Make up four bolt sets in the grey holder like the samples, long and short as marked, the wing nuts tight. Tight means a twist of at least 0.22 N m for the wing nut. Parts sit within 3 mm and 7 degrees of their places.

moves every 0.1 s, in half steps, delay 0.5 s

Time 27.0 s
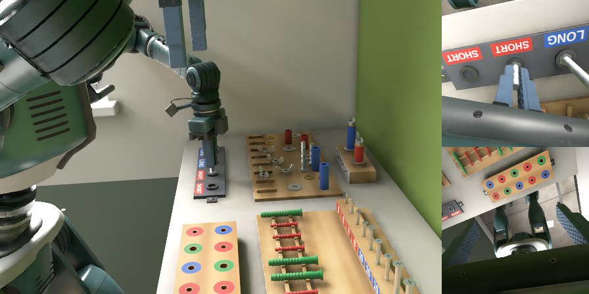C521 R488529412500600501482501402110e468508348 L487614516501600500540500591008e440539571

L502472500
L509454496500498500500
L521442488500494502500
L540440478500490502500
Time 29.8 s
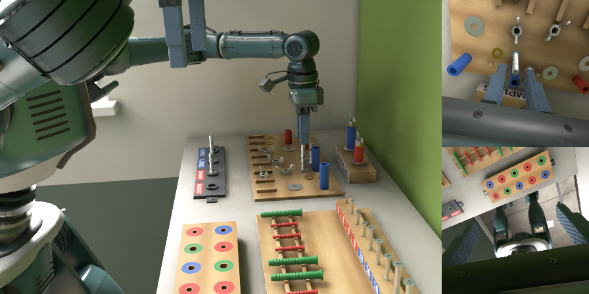C521 R488529412500600501482501402110e468508348 L541603511500600500501500600026e478548552

hold
hold
hold
L500500500500500500474
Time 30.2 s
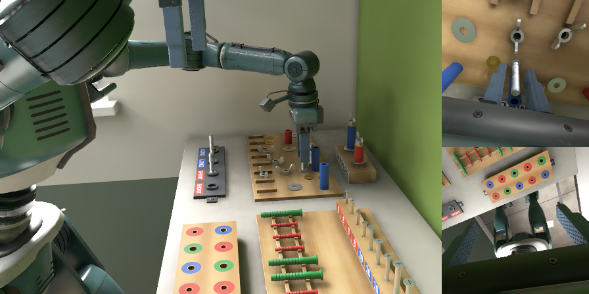C521 R488529412500600501482501402110e468508348 L541613511500600500501500600026e478551551

hold
hold
hold
hold
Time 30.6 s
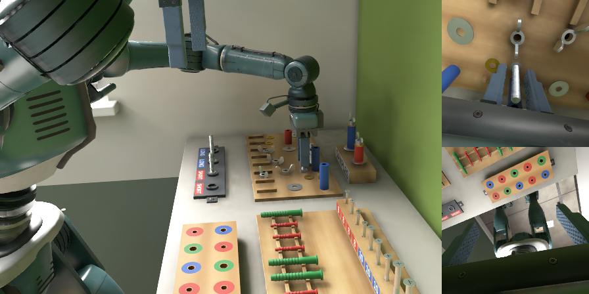C521 R488529412500600501482501402110e468508348 L541614511500600500501500600026e478551551

hold
hold
hold
L500484500e502490500
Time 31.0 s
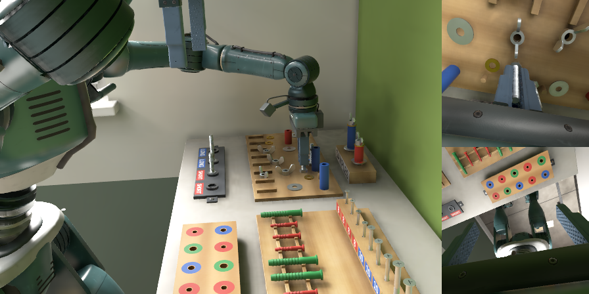C521 R488529412500600501482501402110e468508348 L541615511500600500501500600009e478551551

L500466500e499482504
L497446503500498500500
L492440506
L477452519500496500500
L460472534500494500500
L439492550500492500500
L429504560500490500500
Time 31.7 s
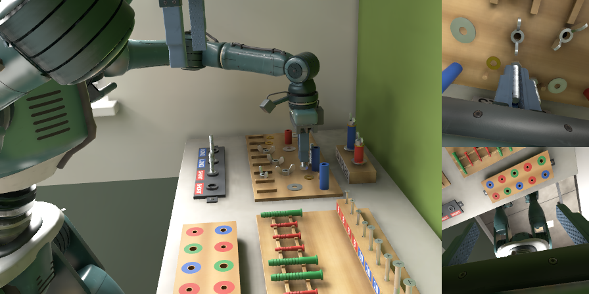C521 R488529412500600501482501402110e468508348 L541610511500600500501500600009e478548552

L424508565500490502500
L421508566500490502500
L421508566500488500500
L420510564500488500500
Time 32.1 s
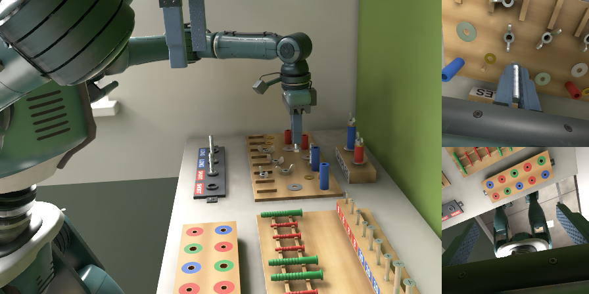C521 R488529412500600501482501402110e468508348 L535601516501600500497500600009e470546559

L422508564500488502500
L421508566500488502500e406474518
L424508565500488500500e406476509
L429508560500492500500e413476503
